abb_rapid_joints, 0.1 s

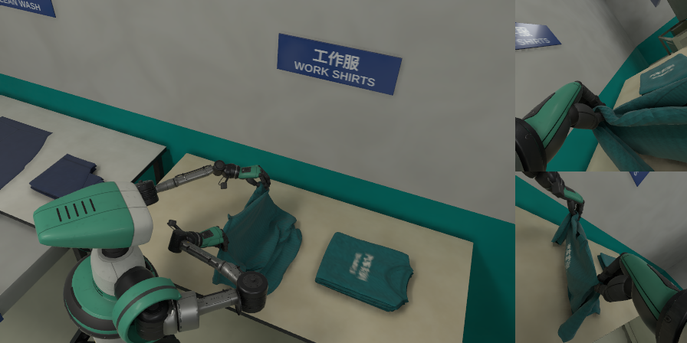R joints 87 19 -96 128 23 -106 104, 400 40 1027, 37 0 -93, 93 -2 37, 0, tips 15 41 124, 21 51 126, 3 49 126, -12 47 122, -28 49 109. L joints 62 35 -47 53 117 -33 -65, 738 209 1020, 51 -38 -77, -61 48 -63, 0, tips 11 -44 123, 22 -49 125, 2 -52 128, -12 -47 122, -27 -49 109. Torso joints 304. Base. Camera -147 -932 2336, 45 61 -65, 82 -58 2
T_ROB_R: MoveAbsJ [87.2,18.9,-96.2,128.2,23.3,-106.3,103.5], vmax, fine, tool0;
T_ROB_R: g_MoveTo 0.0;
T_ROB_R: Set_thumb [14.5,41.3,123.8];
T_ROB_R: Set_index [21.4,50.9,125.8];
T_ROB_R: Set_middle [3.4,48.6,126.4];
T_ROB_R: Set_ring [-12.2,46.8,121.9];
T_ROB_R: Set_little [-27.6,49.2,109.5];
T_ROB_L: MoveAbsJ [62.1,34.6,-46.7,53.3,116.6,-33.0,-64.5], vmax, fine, tool0;
T_ROB_L: g_MoveTo 0.0;
T_ROB_L: Set_thumb [10.9,-43.8,123.3];
T_ROB_L: Set_index [22.1,-48.6,125.1];
T_ROB_L: Set_middle [1.8,-51.9,127.7];
T_ROB_L: Set_ring [-12.3,-47.1,121.9];
T_ROB_L: Set_little [-27.1,-48.8,108.7];
Set_torso [303.7];
Set_base [0.0,0.0,0.0];

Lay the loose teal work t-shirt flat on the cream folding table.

T_ROB_R: MoveAbsJ [87.2,18.7,-96.1,128.2,23.4,-106.5,103.5], vmax, fine, tool0;
T_ROB_R: Set_thumb [21.5,81.3,100.0];
T_ROB_R: Set_index [18.4,25.1,112.6];
T_ROB_R: Set_middle [5.2,34.5,117.4];
T_ROB_L: MoveAbsJ [62.1,34.7,-46.7,53.5,116.7,-33.0,-64.5], vmax, fine, tool0;
T_ROB_L: g_MoveTo 0.6;
T_ROB_L: Set_thumb [21.3,-82.8,99.4];
T_ROB_L: Set_index [17.4,-24.4,111.9];
T_ROB_L: Set_middle [5.8,-34.5,117.6];
T_ROB_L: Set_ring [-12.3,-47.7,121.8];
T_ROB_L: Set_little [-27.0,-48.7,108.7];
Set_base [-20.5,33.8,0.0];
